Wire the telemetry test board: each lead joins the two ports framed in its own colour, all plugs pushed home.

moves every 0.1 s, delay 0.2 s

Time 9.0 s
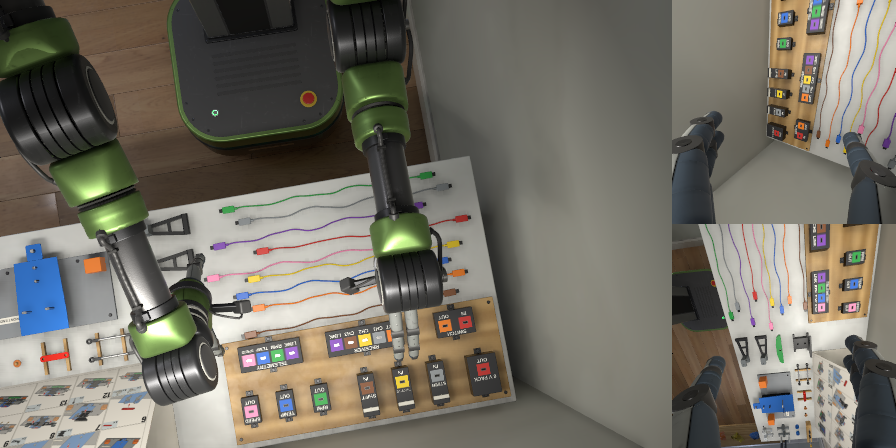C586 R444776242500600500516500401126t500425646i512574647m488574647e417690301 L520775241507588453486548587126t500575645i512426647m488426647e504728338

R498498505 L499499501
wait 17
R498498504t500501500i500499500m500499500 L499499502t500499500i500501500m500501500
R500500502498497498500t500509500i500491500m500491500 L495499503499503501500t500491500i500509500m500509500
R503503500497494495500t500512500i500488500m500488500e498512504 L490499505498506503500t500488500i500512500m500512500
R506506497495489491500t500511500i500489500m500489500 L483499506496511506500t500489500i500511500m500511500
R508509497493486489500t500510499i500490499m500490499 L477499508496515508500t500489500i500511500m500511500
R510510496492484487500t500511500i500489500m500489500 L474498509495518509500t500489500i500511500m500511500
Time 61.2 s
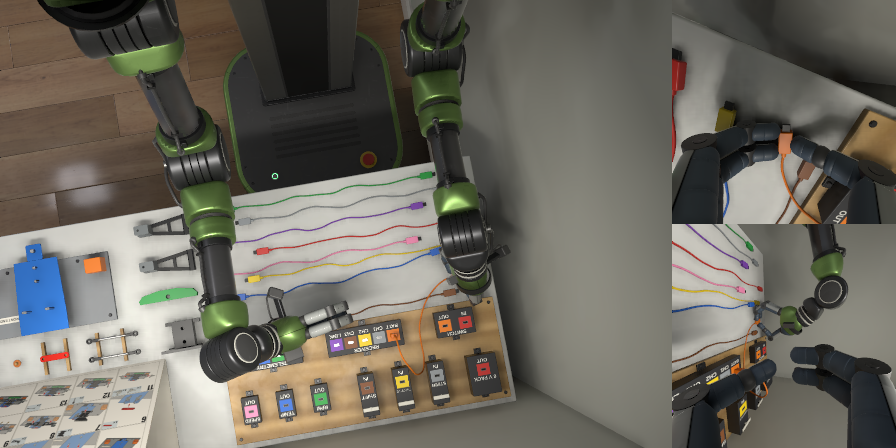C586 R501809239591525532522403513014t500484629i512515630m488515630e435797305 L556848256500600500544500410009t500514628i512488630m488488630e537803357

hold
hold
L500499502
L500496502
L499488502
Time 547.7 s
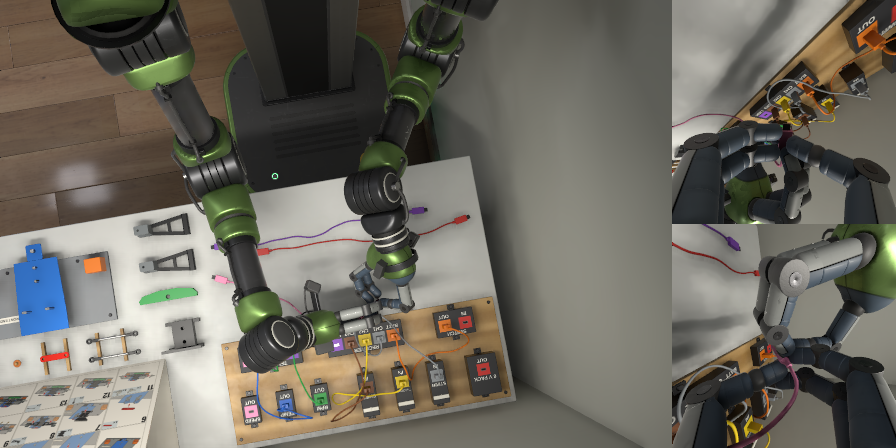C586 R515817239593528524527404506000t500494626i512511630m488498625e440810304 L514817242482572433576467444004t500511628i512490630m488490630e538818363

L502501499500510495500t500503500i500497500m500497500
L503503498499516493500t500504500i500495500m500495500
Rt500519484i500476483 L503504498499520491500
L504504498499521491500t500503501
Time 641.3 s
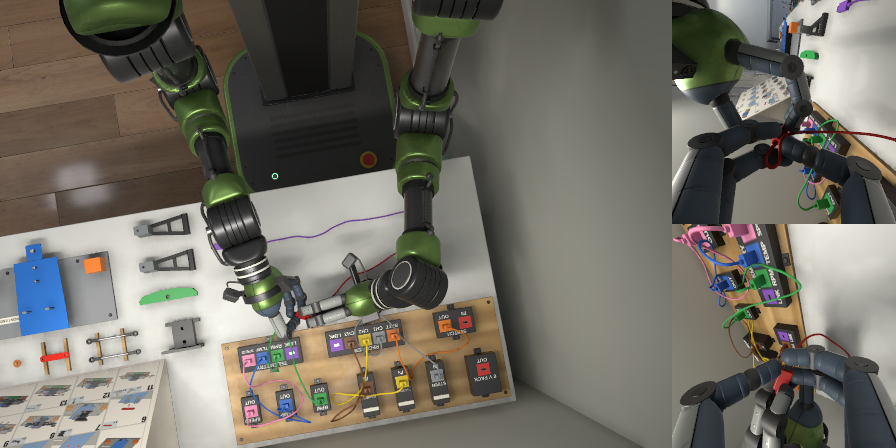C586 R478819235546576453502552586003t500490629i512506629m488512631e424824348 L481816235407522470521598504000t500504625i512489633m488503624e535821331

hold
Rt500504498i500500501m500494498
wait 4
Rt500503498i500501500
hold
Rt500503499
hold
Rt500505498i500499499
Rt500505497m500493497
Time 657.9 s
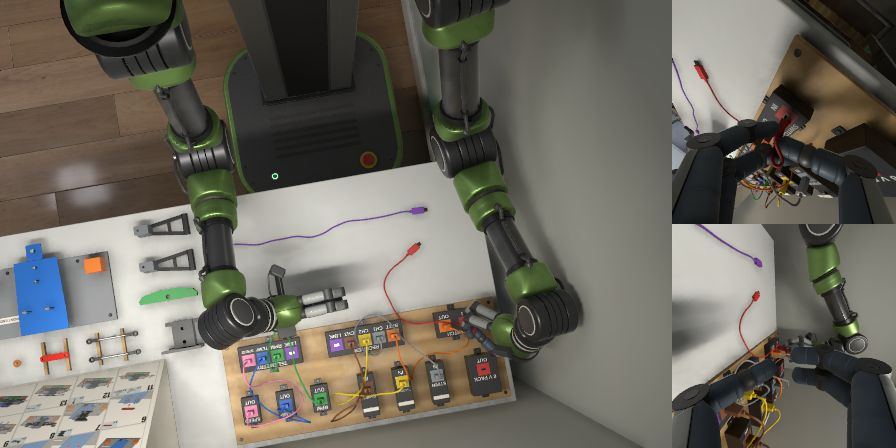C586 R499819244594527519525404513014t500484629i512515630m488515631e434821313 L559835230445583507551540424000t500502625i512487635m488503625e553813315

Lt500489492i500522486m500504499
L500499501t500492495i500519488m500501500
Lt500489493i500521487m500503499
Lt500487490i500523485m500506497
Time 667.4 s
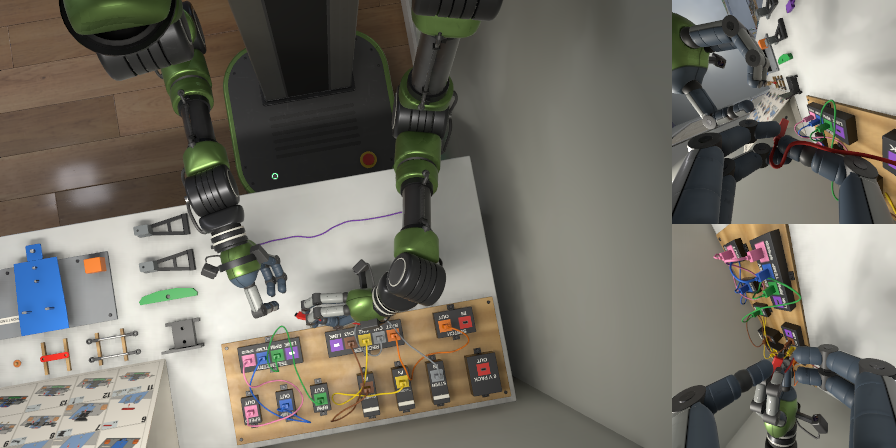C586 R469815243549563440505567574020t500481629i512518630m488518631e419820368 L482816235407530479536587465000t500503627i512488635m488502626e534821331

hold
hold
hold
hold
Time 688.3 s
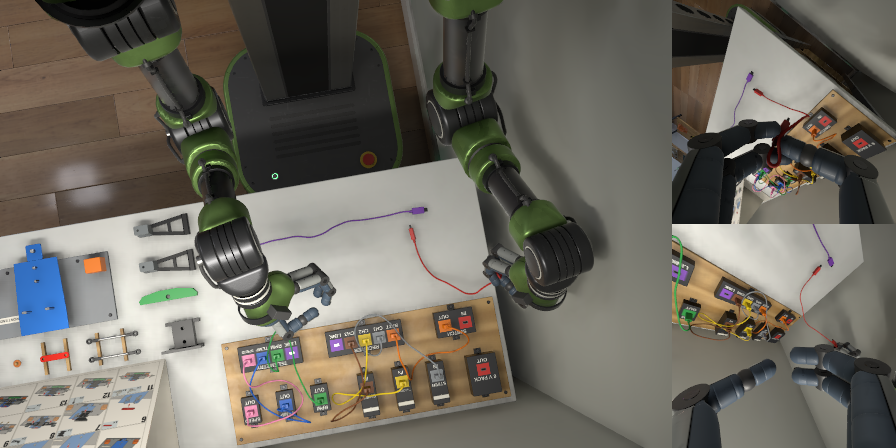C586 R490784242569571489545469584014t500484630i512514630m488514630e435798321 L564798255466593511559530425000t500503627i512488634m488502626e549793326

R499501501 L499501501
R499506501e500507499 L499506501e500507499
R500514501e501515498 L499515501e500515499
R500524501e500523499 L499524501e500523500
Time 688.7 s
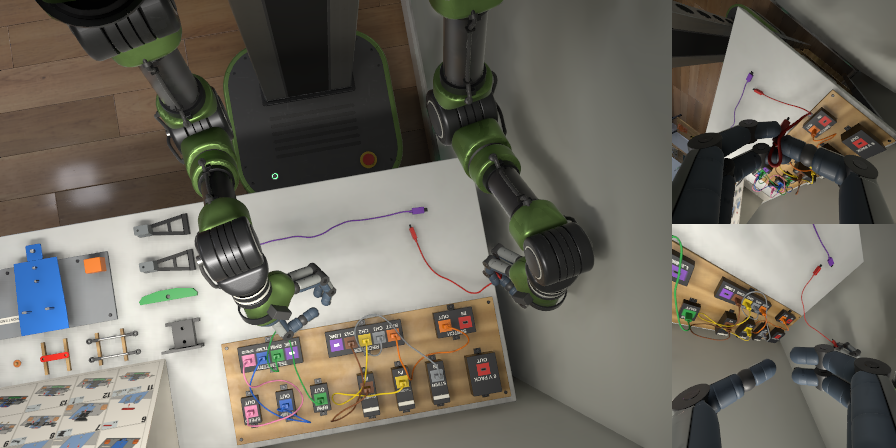C586 R490784242569571489545469584014t500484630i512514630m488514630e435798321 L564798255466593511559530425000t500504627i512488634m488501627e549793326

R500531501e499527502 L500530501e499527502
R499532501e499528503 L500531501e499528502
R499530501e499528502 L500530501e500528501
R499527501e500527499 L499528501e500527500
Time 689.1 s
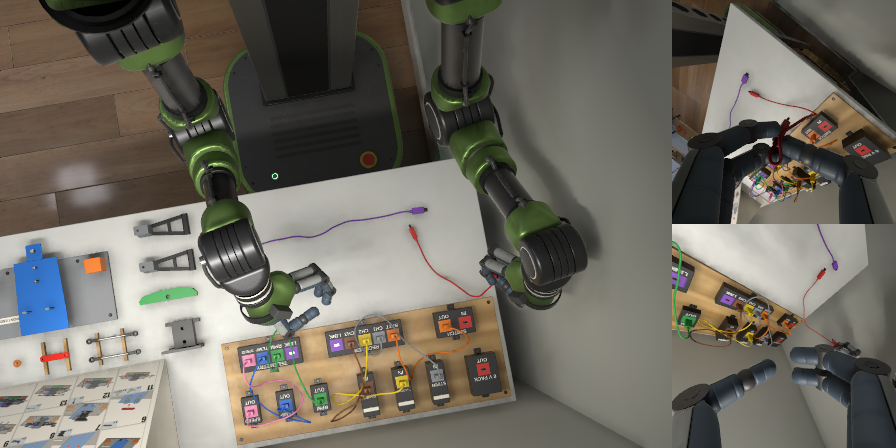C586 R490791242569571490545469584014t500484630i512514630m488514630e435804322 L563805255466593511559530425000t500504627i512488634m488501627e548800327

R500525501e501527498 L499526501e500527499
R500526501e501527498 L499526501e500527499
R500525501e501527497 L500524501e501527498
R499520501e502526494 L500520501e502526495
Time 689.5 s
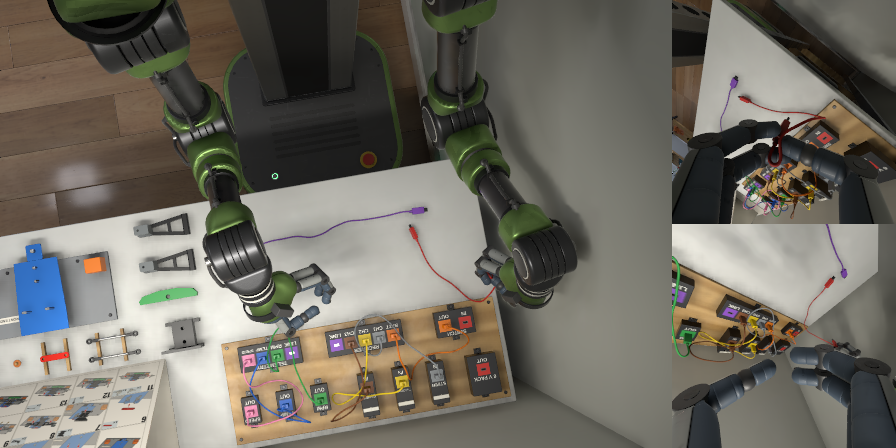C586 R490801243569571490545469584014t500484630i512514630m488514630e435814322 L563815255466593511559530425000t500504627i512488634m488501627e548809327

R499512501e502518494 L500512501e502517496
hold
hold
hold
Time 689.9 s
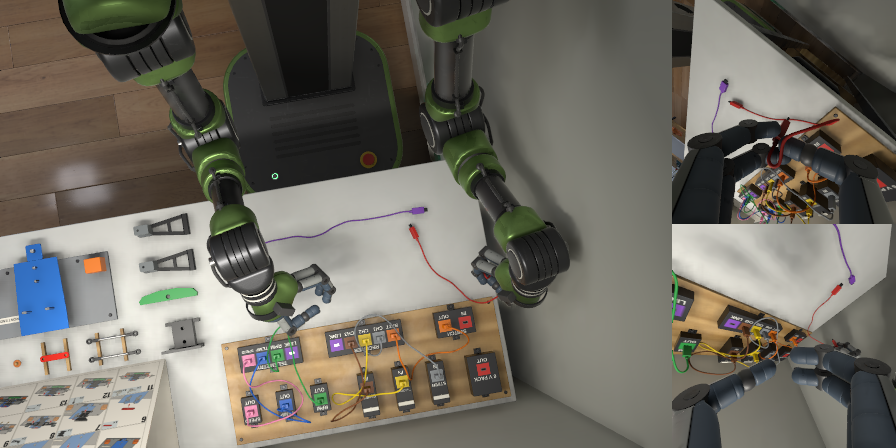C586 R490808243569571489545469584014t500484630i512514630m488514630e435823321 L564823255466593511559530425000t500504627i512488634m488501627e548818326

hold
L497502494500500502500
L495504485499501504500
L492507474498501508500
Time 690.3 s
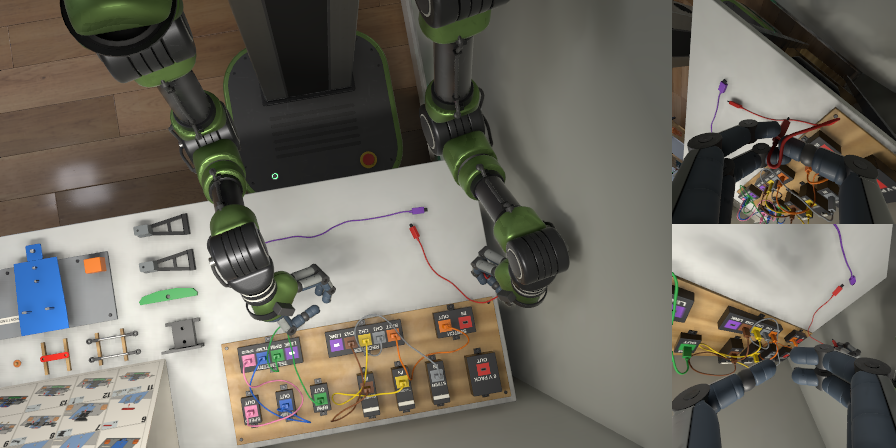C586 R490809243569571489545469584014t500484630i512514630m488514630e435823321 L564823255466593511559530425000t500504627i512488634m488501627e549818326

L490510466498501510500
L489511462498500512500
L489511461498500512500t500487491i500520487m500505497
L491512466498500510500t500485488i500522485m500507495
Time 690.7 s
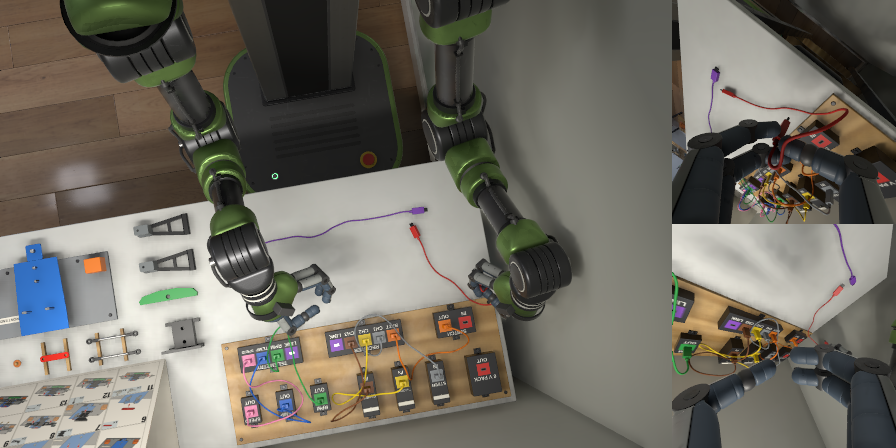C586 R490809243569571489545469584014t500484630i512514630m488514630e435823321 L561825248459591510556533424000t500504627i512488634m488501627e550817322

L494513471498500508500t500483485i500524483m500508494
L496513479498500506500t500481483i500526481m500510493
L498512485498499504500
L499510492t500484487i500524484m500507496
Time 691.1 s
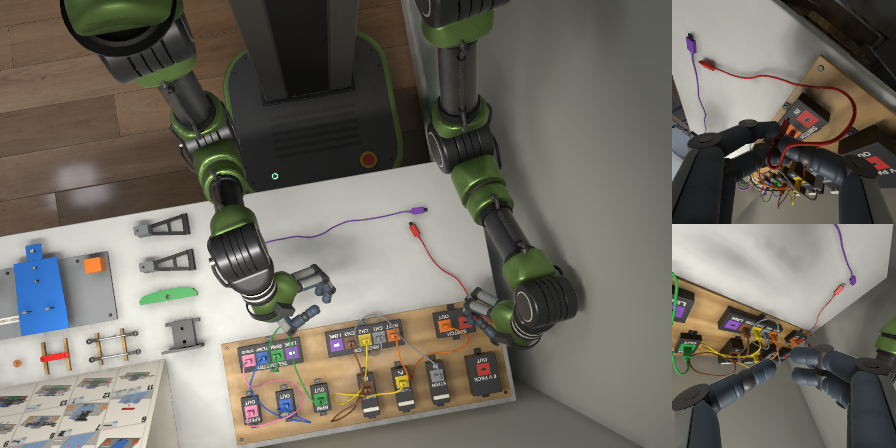C586 R490809242569571489545469584014t500484630i512514630m488514630e435823321 L558829235449585509551539424000t500503627i512488634m488502626e552814316

L500507497t500487490i500522486m500504498
Lt500490493i500519488m500501499
L500501501500500500500i500518489m500501499
Lt500490493
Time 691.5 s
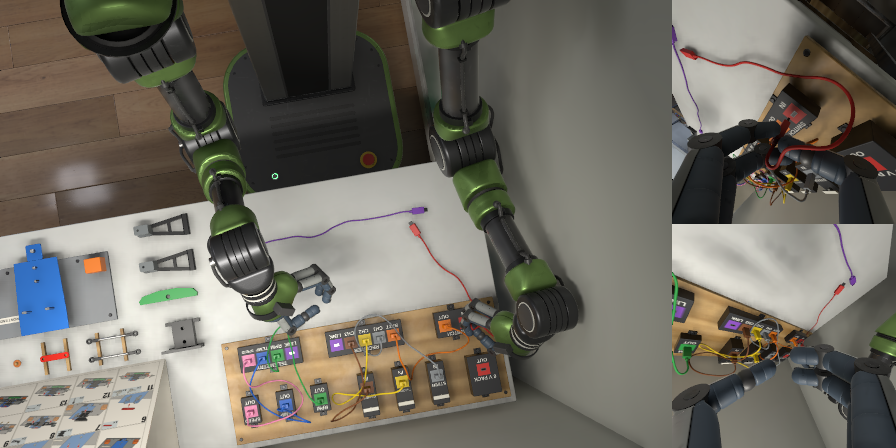C586 R490809243569571489545469584014t500484630i512514630m488514630e435823321 L558833231445583507550540423000t500503627i512488634m488503626e552813315

hold
L499499501
hold
hold
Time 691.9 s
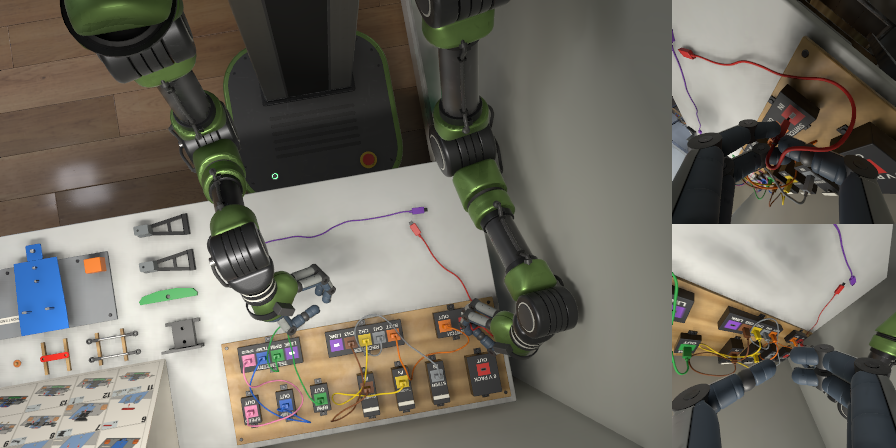C586 R490809243569571489545469584014t500484630i512514630m488514630e435823321 L558833231445583507550540423000t500504627i512488634m488501626e552813315

hold
hold
hold
L500501501498503498500
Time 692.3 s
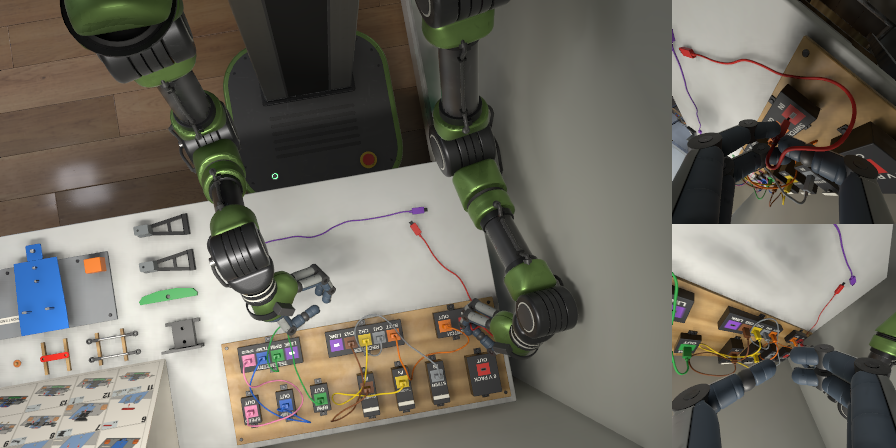C586 R490809243569571489545469584014t500484630i512514630m488514630e435823321 L558833231445583507550540423000t500504627i512488634m488501626e552813315

L500502500497505495500
L500503500496505495500
L500502500
L500503501
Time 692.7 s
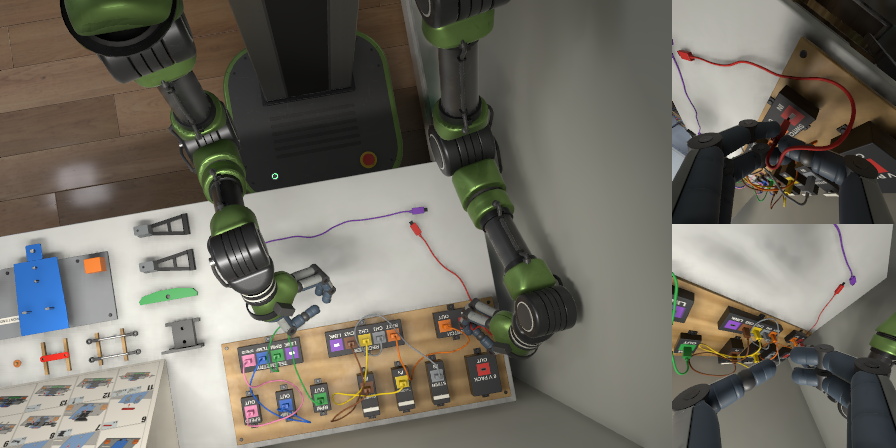C586 R490809243569571489545469584014t500484630i512514630m488514630e435823321 L558834231447585508549538422000t500504627i512488634m488501626e552813316

L500504501
L500504501
hold
Lt500488491i500520487m500505497
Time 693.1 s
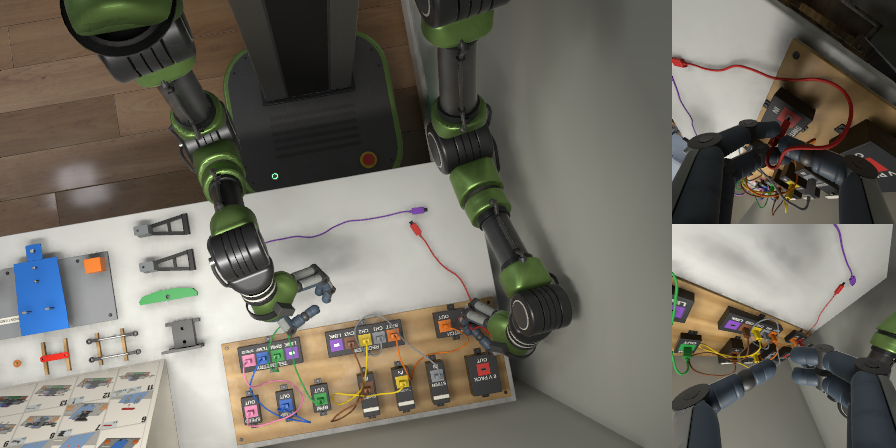C586 R490809243569571489545469584014t500484630i512514630m488514630e435823321 L558835231450586507548534419000t500503627i512488634m488501626e551814316

Lt500485488i500522485m500507496
Lt500483486i500524483m500508494
Lt500481484i500526482m500510494
Lt500480481i500528479m500511492
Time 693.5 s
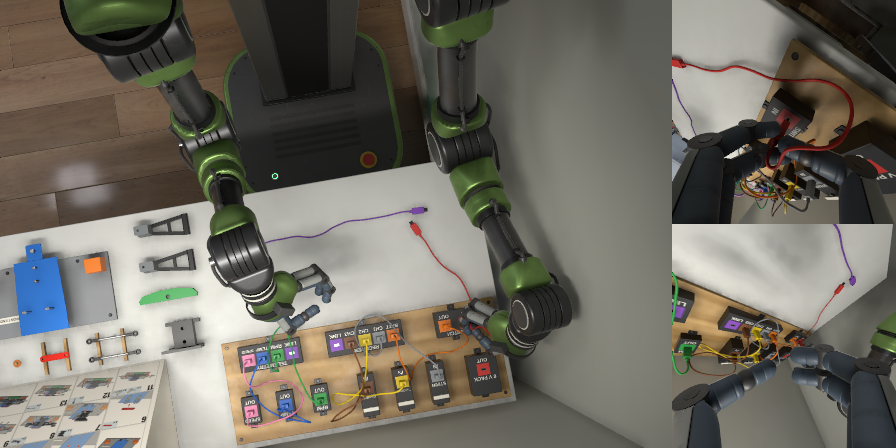C586 R489809243569571489545469584014t500484630i512514630m488514630e435823321 L558835231450586507548534419000t500503627i512488634m488502626e551814317

L499502501500501500500t500479480i500529478m500511492
L499503501
L499506501500503500500
L498510501500505500500
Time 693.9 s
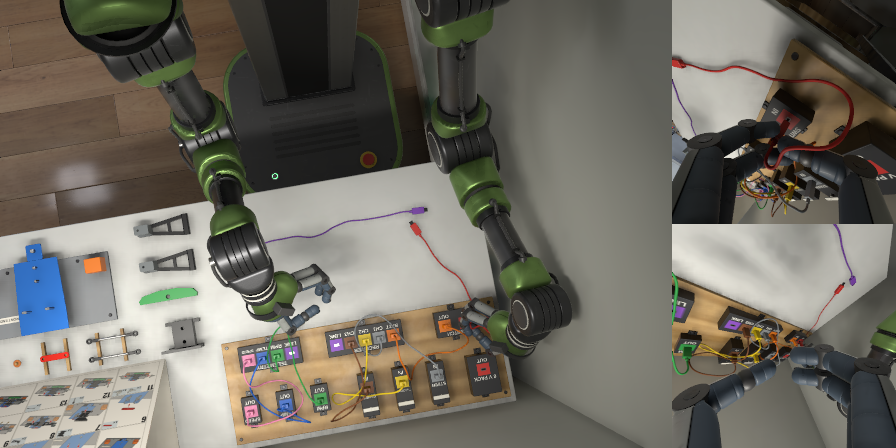C586 R490809243569571489545469584014t500484630i512514630m488514630e435823321 L558835231450586507548534419000t500503626i512488634m488504625e551814317

L497513501500505500500
R500500500 L497515501t500481483i500530479
L497515501501502500500
L497513501t500484488m500508495
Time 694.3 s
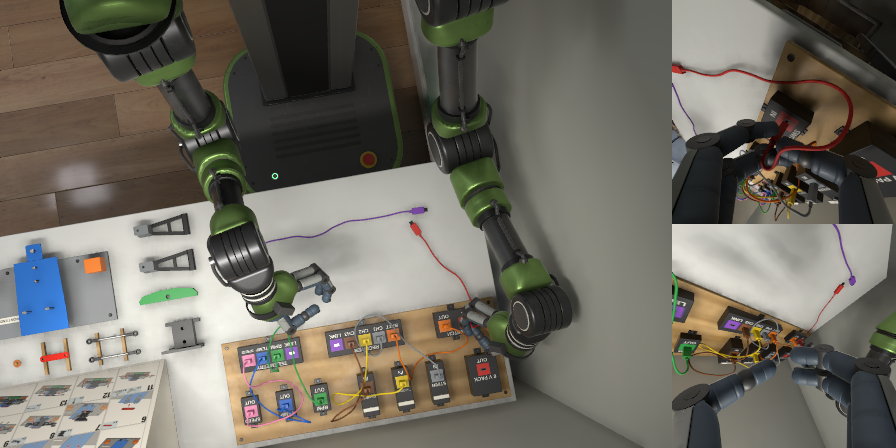C586 R490809243569571489545469584014t500484630i512514630m488514630e435823321 L558836231450586509544534417000t500501624i512486634m488504624e552814316

hold
hold
L497505501
hold
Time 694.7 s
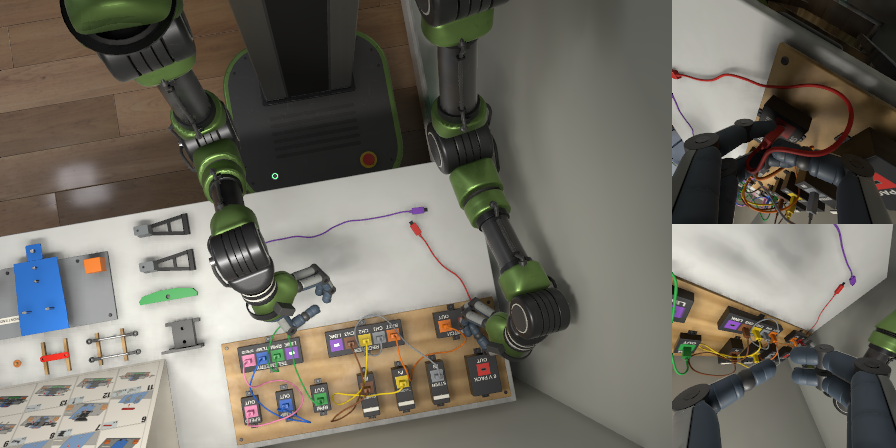C586 R490809243569571489545469584014t500484630i512514630m488514630e435823321 L558839231451586511543535417000t500497620i512484636m488505623e551814316

hold
L497504501
L497503501
L497503501501499499500
L496502500503499497500
L496502499505499495500
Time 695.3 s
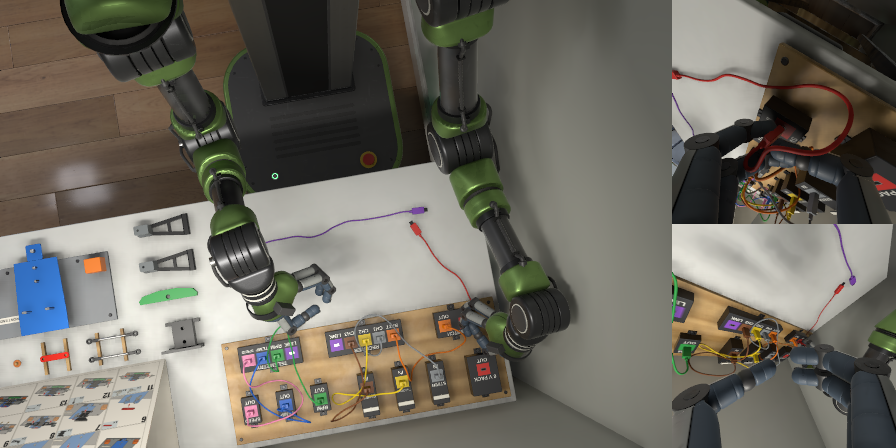C586 R490809243569571489545469584014t500484630i512514630m488514630e435823321 L558839231451586511543535417000t500497620i512484636m488505623e551814316

L496503499507500493500
L496503498508499492500t500487491i500533476
L496503498509499491500
L496503498509499491500
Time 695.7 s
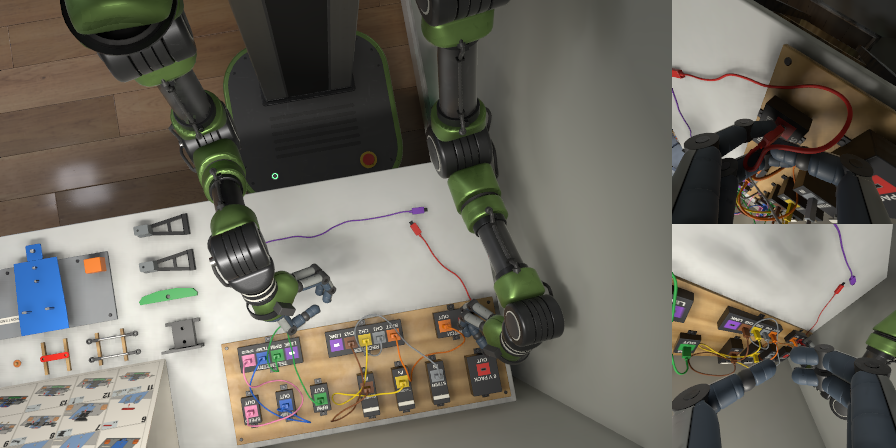C586 R490809243569571489545469584014t500484630i512514630m488514630e435823321 L558839231456588516546537419000t500497620i512484636m488505623e551813314

L496504498508499492500
L497504498506500494500
hold
hold
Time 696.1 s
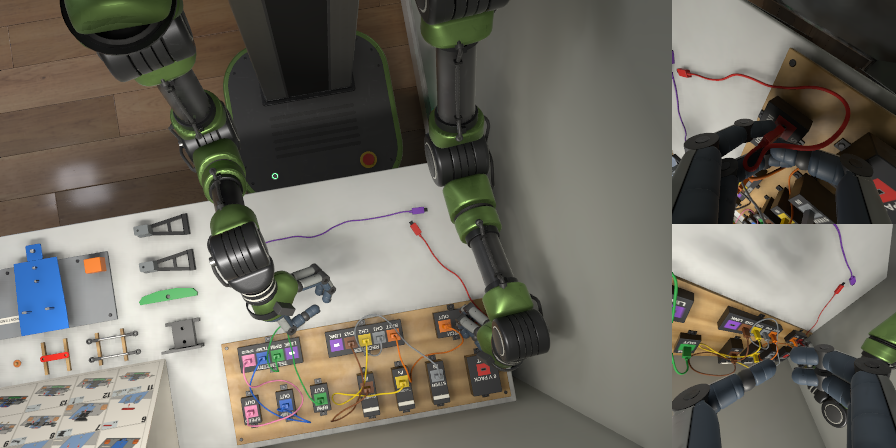C586 R490809243569571489545469584014t500484630i512514630m488514630e435823321 L558839230464590525550541424000t500497620i512484636m488505623e549810309

hold
hold
L498503500503499500500
L499504500506499501500
L499504499509500502500
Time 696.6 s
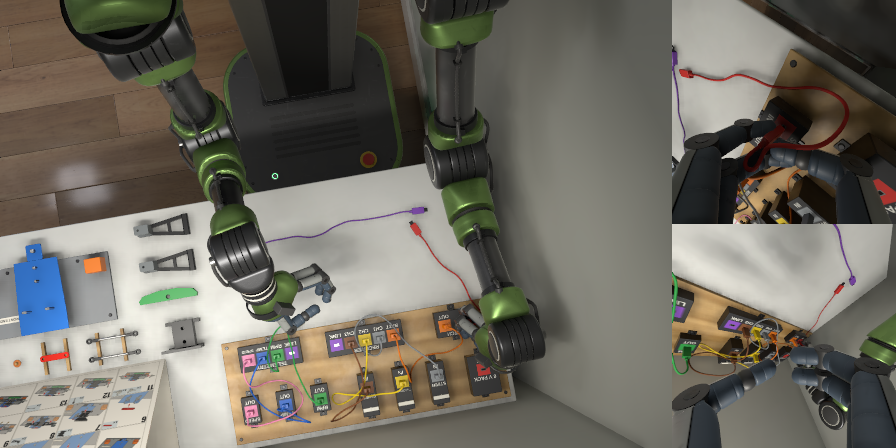C586 R490809243569571489545469584014t500484630i512514630m488514630e435823321 L558839230466590527551541425000t500497620i512484636m488505623e549809308

L499505499510500502500
L500505500511500502500
L500506500512500502500t500486489i500534475m500508495
L500507501511500503500
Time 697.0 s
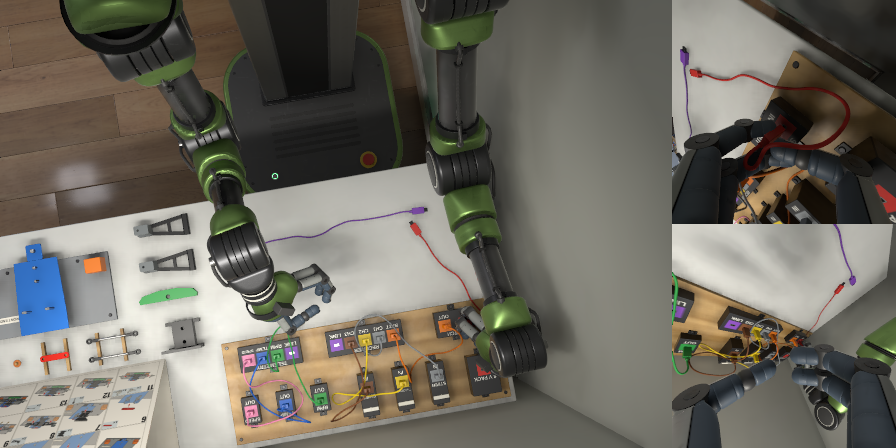C586 R490809243569571489545469584014t500484630i512514630m488514630e435823321 L558839230465587534551548428000t500497621i512484637m488505624e549807304

L500508501509500503500
hold
hold
Lt500488492i500535473m500509495
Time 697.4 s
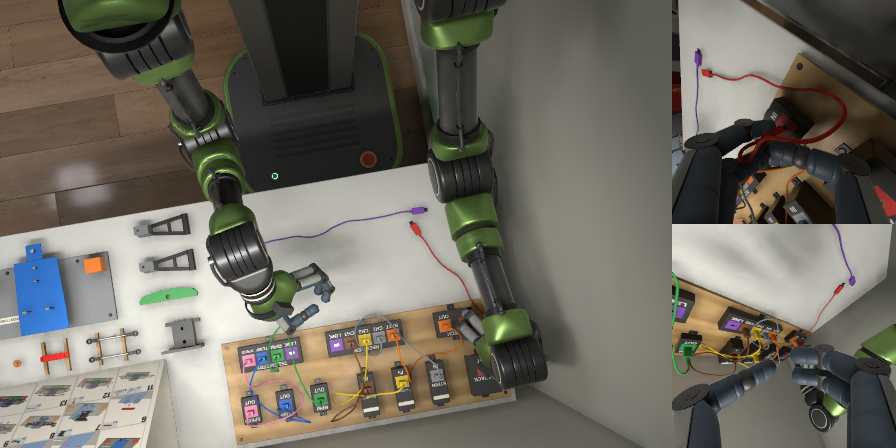C586 R489809243570571489545469584014t500484630i512514630m488514630e435823321 L558838230465585540551553432000t500495620i512483638m488505624e550804300

hold
hold
L499506503
L499503503
L499498504504500503500
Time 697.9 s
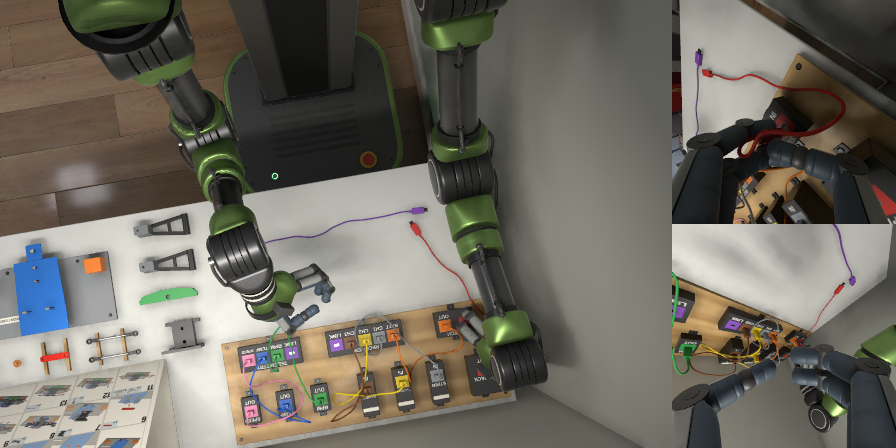C586 R489809243570571489545469584014t500484630i512514630m488514630e435823321 L558838230465585540551553433000t500494620i512484638m488505624e550804300

L499493505501500502500
L498486506494500501500
L498479507488500499500t500489492i500535473m500509495
L498479507486500499500t500491495i500532476m500507497
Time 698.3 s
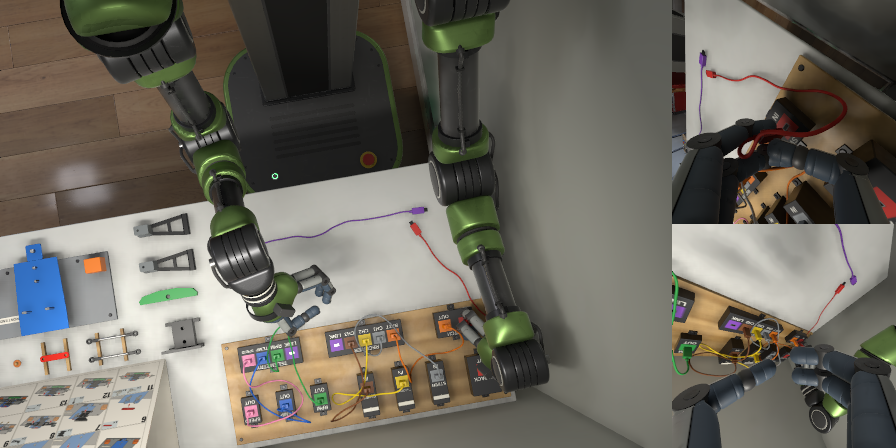C586 R490809242569571490545468584014t500484630i512514630m488514630e435823321 L558837230464584541551554433000t500494620i512484638m488505624e550804300

L499484506488500499500t500494498i500530480m500504499
L500491504492500499500t500496500i500527482m500502500
L500496502t500498501i500525483m500500501
hold
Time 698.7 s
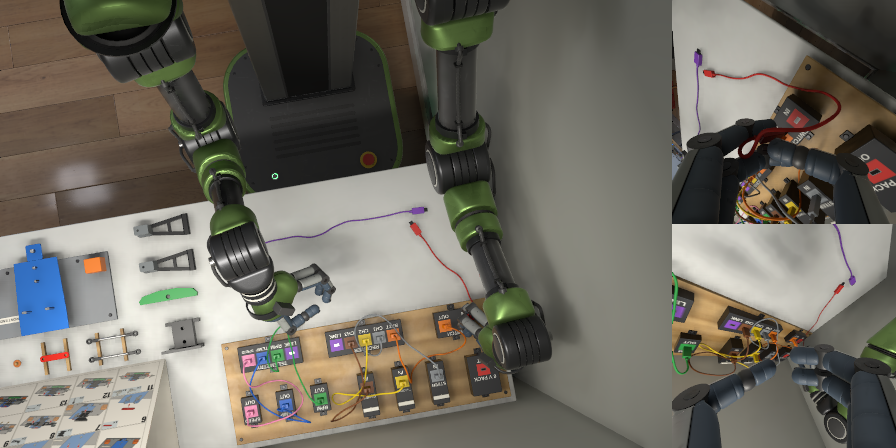C586 R490809243569571489545469584014t500484630i512514630m488514630e435823321 L558831232466590528551543426000t500495621i512484639m488506624e549808306

hold
hold
R502498502501500496500t500497500i500504501m500504501 L494493505500500504500
R505497503503501492500 L489487510499499507500
R508496504505501486500i500503500m500503500 L481479518498498512500
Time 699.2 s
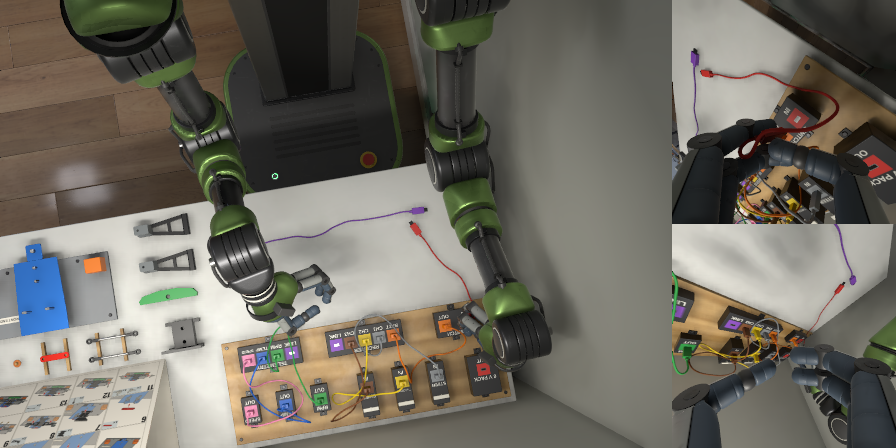C586 R490809242569571489545469584014t500484630i512514630m488514630e435823321 L558831232466590526552541425000t500495621i512484639m488505625e549809307

R511495506506502482500 L475474523497496516500
R513494507507502480500 L472473524497496520500
R514493507508502479500 L471476521497495521500t500495499i500528481m500503499
R514493507508502478500 L472481518498495522500t500493497i500530479m500505498
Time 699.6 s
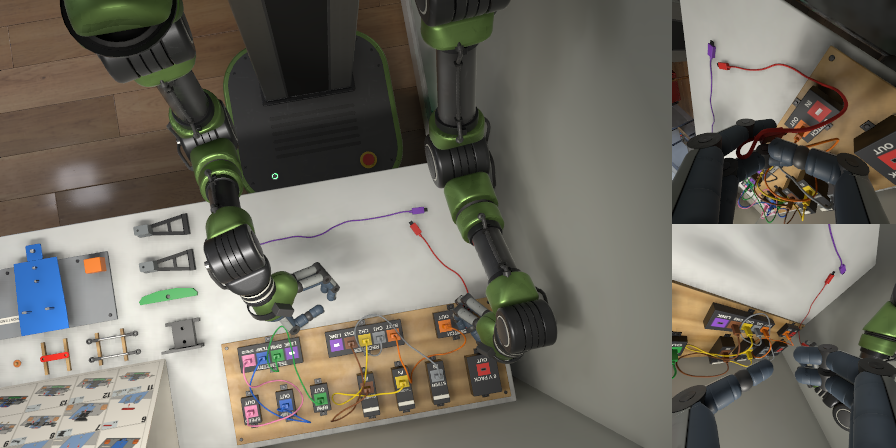C586 R492808243578562492541459581020t500481630i512518631m488518631e434823323 L552825236456587523548545425000t500495621i512484639m488505625e549811310

R514493506508502478500 L472484515499495522500t500491495i500532477m500507497
R513493506508502478500 L473486513500495522500t500489493i500533474m500508495
R513493507508502478500 L473488512500495522500t500487491i500535472m500510494
R511493507510502479500 L474490510501495522500t500486490i500536471m500511493
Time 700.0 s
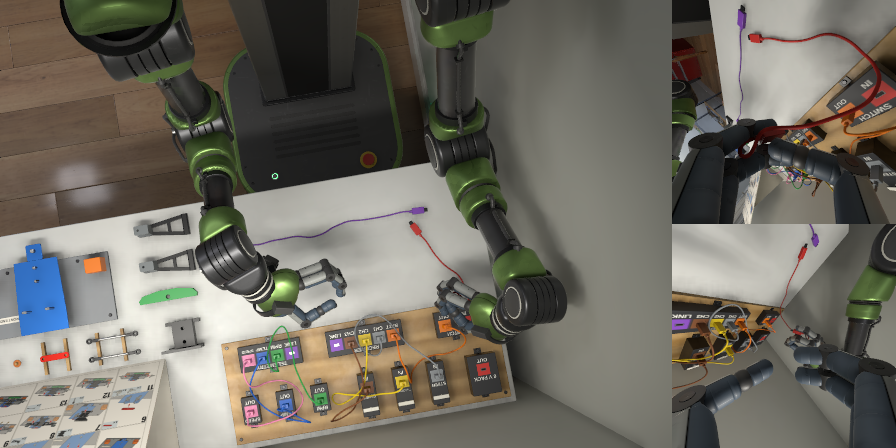C586 R498805246591542495531442576020t500481630i512518630m488518631e432824327 L542818242435574517541553426000t500495621i512485639m488505624e550814315

R509492506512502480500 L474491509501494523500t500489492i500533473m500508495
R507492505513502480500 L476491508502494523500t500491496i500531477m500506498
R506492505514502481500 L477493507502494523500t500494499i500528480m500503500
R505492505514502481500 L478494506503495523500t500497501i500525483m500501501
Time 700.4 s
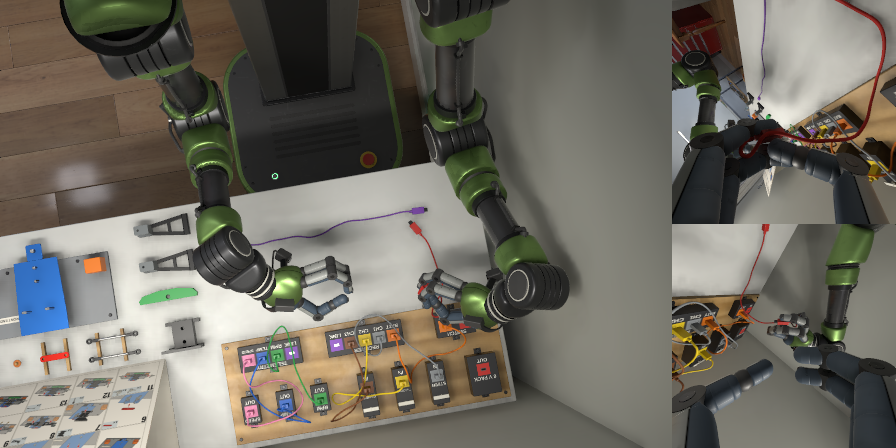C586 R502802248598519496516428568020t500481630i512518630m488518631e430825332 L533813246417554513530563428000t500495620i512485639m488506624e549816321

R505491505514502481500 L479495505503495522500
R505492506515502481500 L481496503504495522500
R505491506515502481500 L482497503504495521500
R505492506515501481500 L484498502504495521500
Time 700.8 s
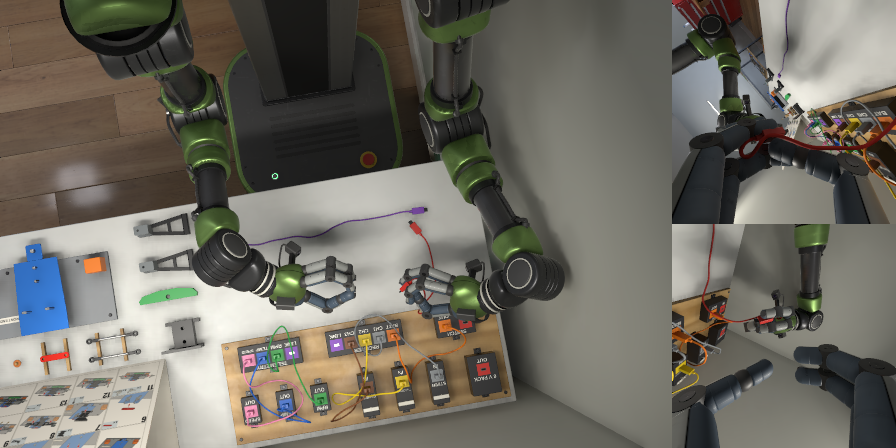C586 R504799249600497495501416554020t500481630i512518630m488518631e429825336 L525811247405530508517571432000t500495621i512485640m488506625e548819328

R505492505515501481500 L484499502504496521500
R504493504516501482500 L485500501505496521500
R502494503517501483500 L486500500505496520500
R500495502518501484500 L488500500505497517500
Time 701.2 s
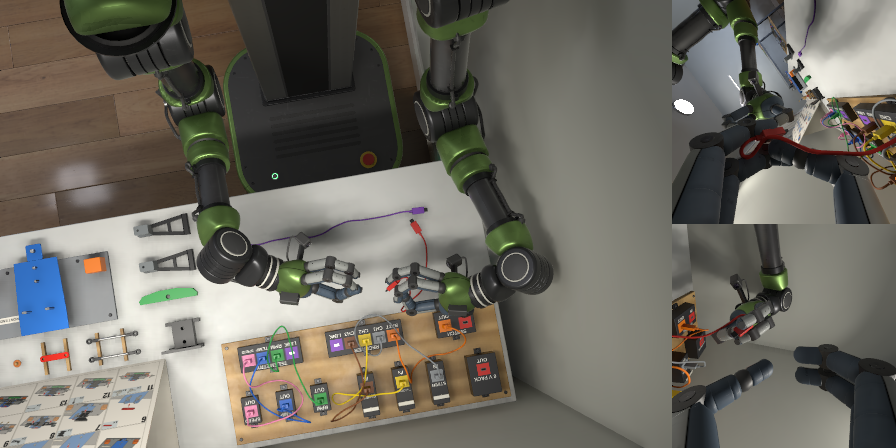C586 R506795251597477491482409538020t500481630i512518630m488518631e428825340 L519809248400506504502576435000t500495621i512485640m488506625e546821333

R499495501518501484500 L491500500504497514500
R499495501518500485500
R499495501518500485500
R499495502518500485500 L499499501
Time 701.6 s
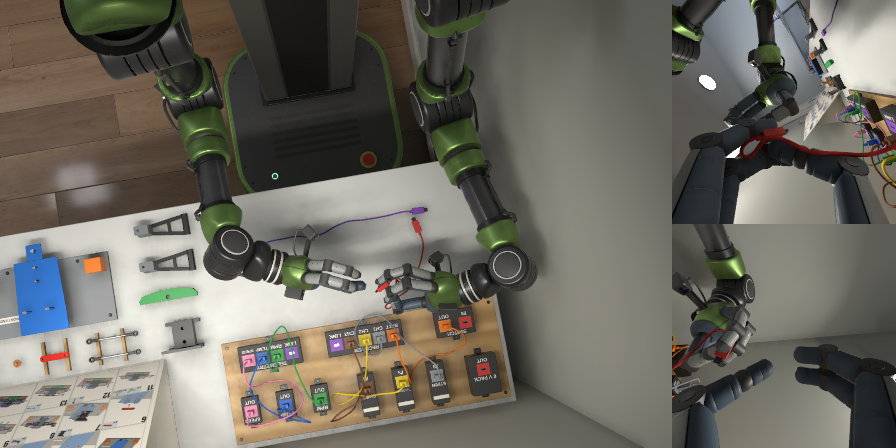C586 R506793251591461483465409520020t500481630i512518630m488518631e427825343 L515809247401484500488579440000t500495621i512485640m488506625e544822338

R499495502519500484500
R500495502519500484500
R500495502519500484500
R499496501518500485500
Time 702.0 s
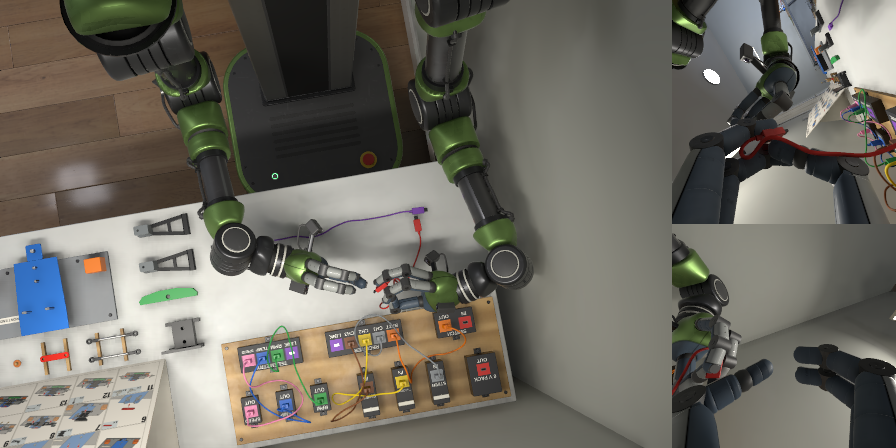C586 R506791251583451473449414500020t500481630i512518630m488518631e426825346 L514809247402481499486579440000t500495621i512485640m488506625e544823338

R498497500519500486500
R498498500519499487500
R498500500520498487500
R498501500520498487500
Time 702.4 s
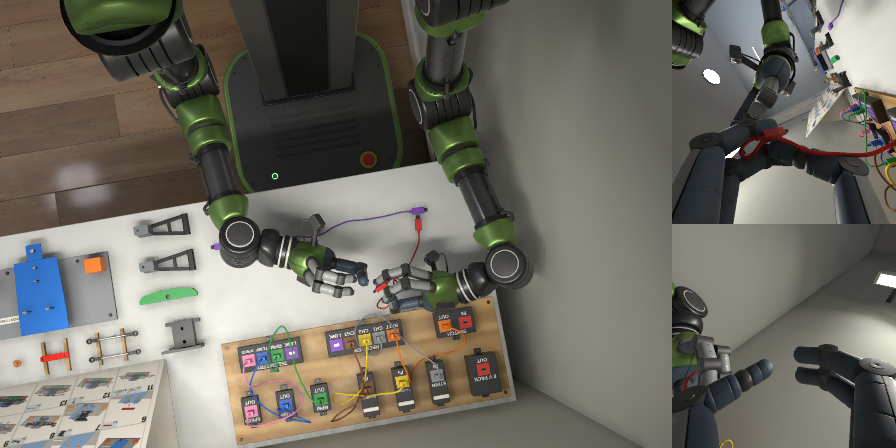C586 R505790250573444461435427482020t500481630i512518630m488518631e424824349 L514809247402481499486579440000t500495621i512485640m488506625e544823338

R498501499520498487500
R498501499519498487500
R497501499519498487500
R497501500520498487500
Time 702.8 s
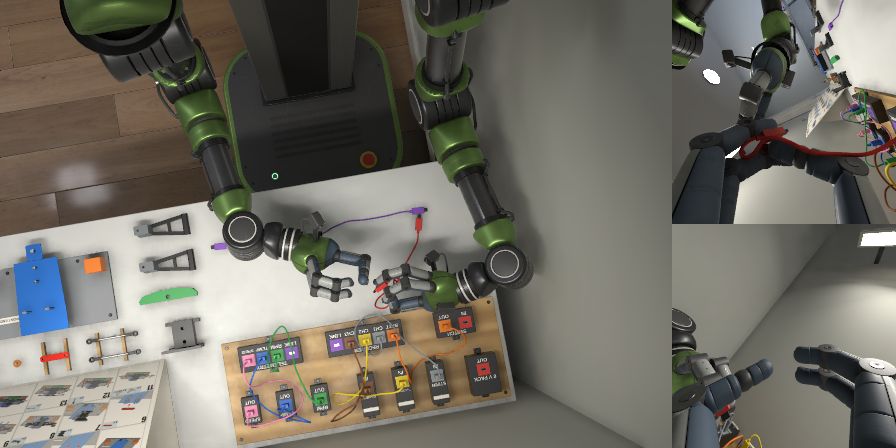C586 R505790250566445449425443465020t500481630i512518630m488518631e423824351 L514809247402481499486579440000t500495621i512485640m488506625e544823338

R497501500520498487500
R497501499520498487500
R497501499520498488500
R498502499520498488500
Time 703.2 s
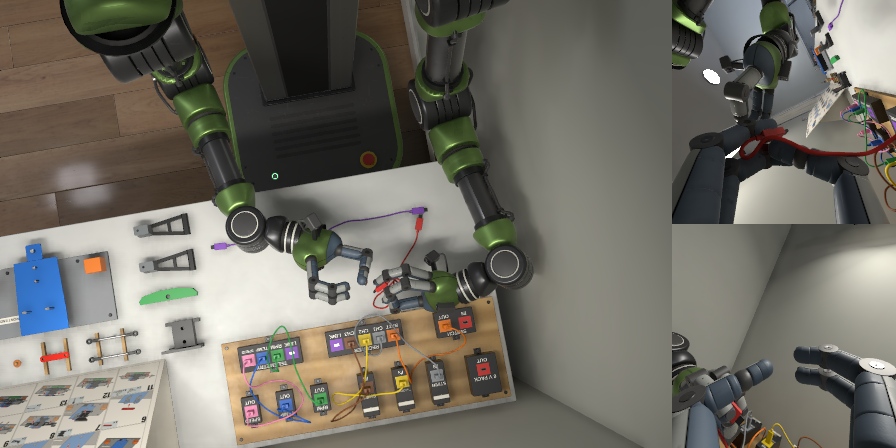C586 R504791249559449438419465452020t500481630i512518630m488518631e421823353 L514809247402481499486579440000t500495621i512485640m488506625e544823338

R498502500520497488500
R499504501520497487500
R499505501520496488500
R499506501520497488500
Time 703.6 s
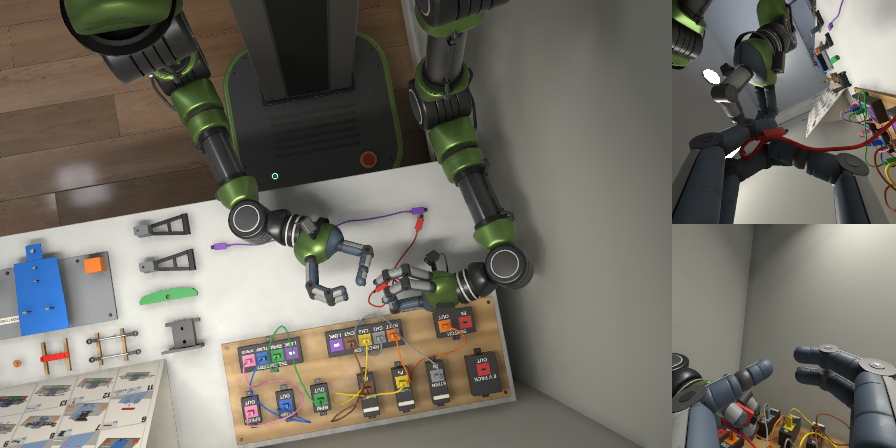C586 R503792248554457428417489445020t500481630i512518630m488518631e420823355 L514809247402481499486579440000t500495621i512485640m488506625e544823338

R499506501520496488500
R499506501520496488500
R499506501520496488500
R499505501520496488500
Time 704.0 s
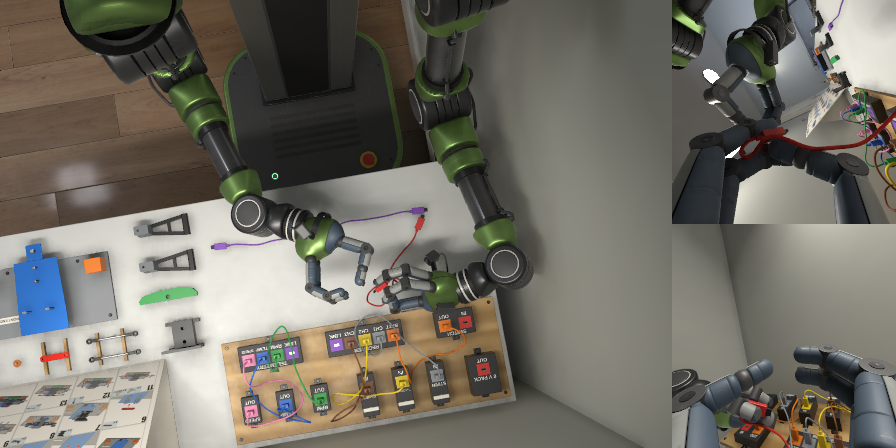C586 R503794248552468421420514442020t500481630i512518630m488518631e418822357 L514809247402481499486579440000t500495621i512485640m488506625e544823338

R499506501521496488500
R499506500520496488500
R498506500520497488500
R499506501520497488500
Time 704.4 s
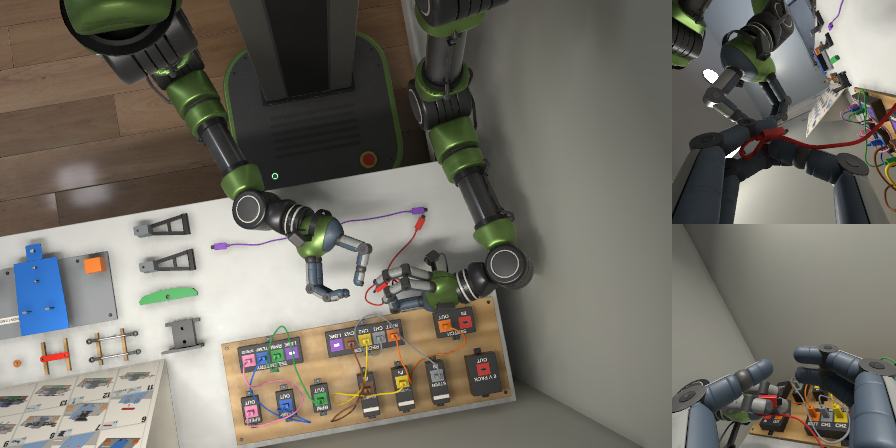C586 R503796248553480417427539444020t500481630i512518630m488518631e416822358 L514809247402481499486579440000t500495621i512485640m488506625e544823338

R499506502520496488500
R500506503520496488500
R500506503520496488500
R501506504520496488500
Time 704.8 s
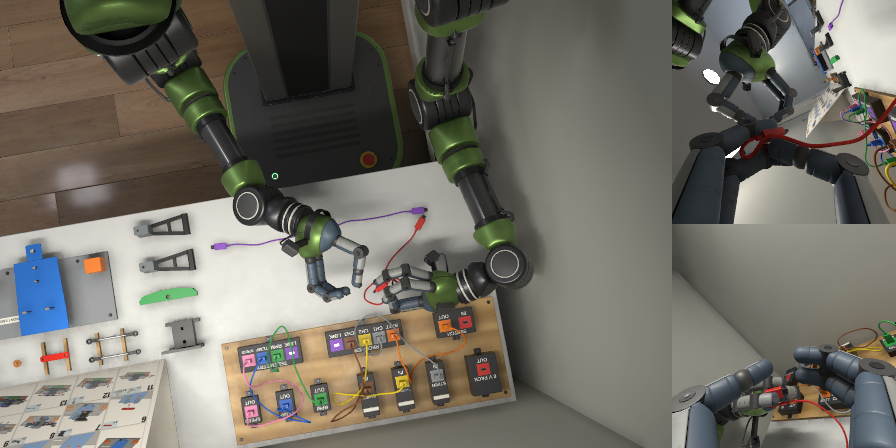C586 R502799248554493416436561454020t500481630i512518630m488518631e415822359 L514809247402481499486579440000t500495621i512485640m488506625e544823338

R501506504519496489500
R500504503513497492500
R500502502
hold
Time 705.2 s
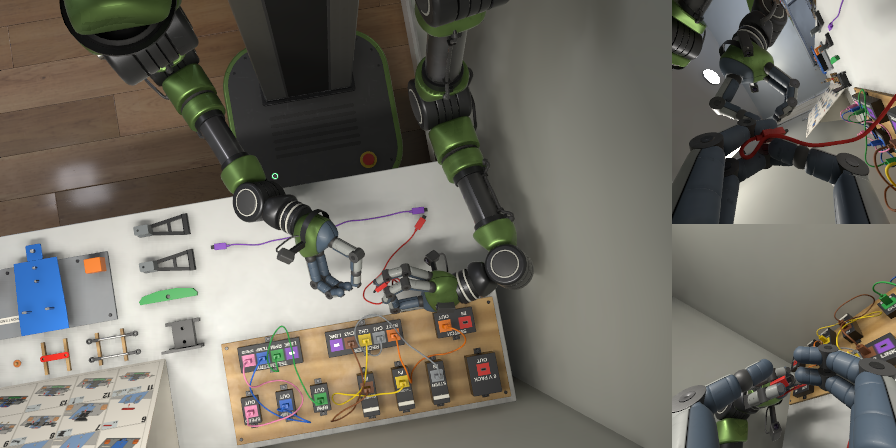C586 R503802248558505419447579467020t500481630i512518630m488518631e414821360 L514809247402481499486579440000t500495621i512485640m488506625e544823338

hold
R500499501500500500500
hold
hold
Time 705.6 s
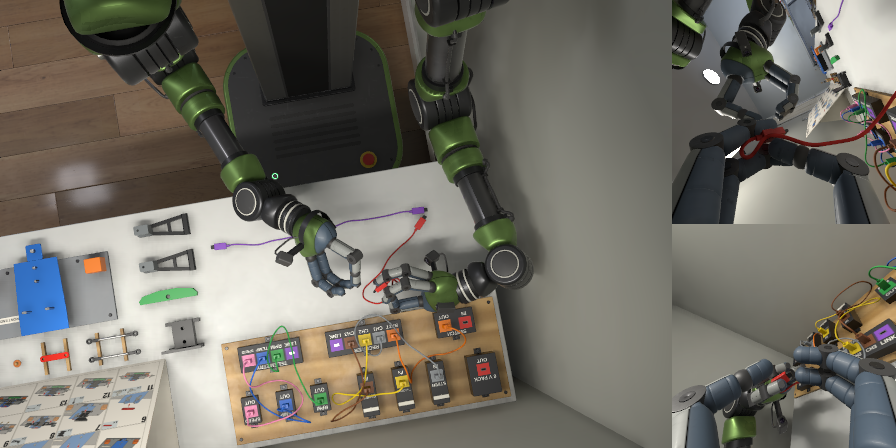C586 R503802249560508420451582471020t500481630i512518630m488518631e414821360 L514809247402481499486579440000t500495621i512485640m488506625e544823338

hold
hold
R500502502506499496500
R500504503513497492500
R500506504518496489500
